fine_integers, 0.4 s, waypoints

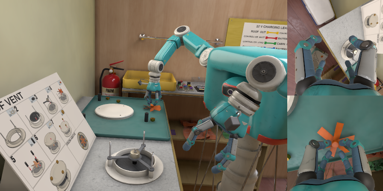R 265 -472 43, 1 0 -100, -99 -12 -1, 31, tips 0 -22 123, 22 0 123, 0 22 123, -22 0 123. L 436 292 190, 42 -19 -89, 91 5 42, 90, tips 0 52 124, 51 0 123, 0 -51 123, -51 0 123. Base. Camera 727 672 454, -32 -90 -29, -95 31 6
26544,-47169,4275,-23506,20832,-113,3081,0,-2193,12284,2226,0,12254,0,2228,12258,-2195,0,12269,43633,29238,19034,18882,19085,2321,8970,0,5196,12350,5114,0,12318,0,-5114,12318,-5113,0,12318,0,0,0

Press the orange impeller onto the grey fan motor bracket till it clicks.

26596,-47170,3156,-23505,20831,-140,3120,0,-2214,12321,2317,0,12297,0,2254,12295,-2286,0,12312,43653,29247,19021,18883,19089,2316,9003,0,5214,12349,5149,0,12317,0,-5149,12317,-5148,0,12317,-6,-1,-3
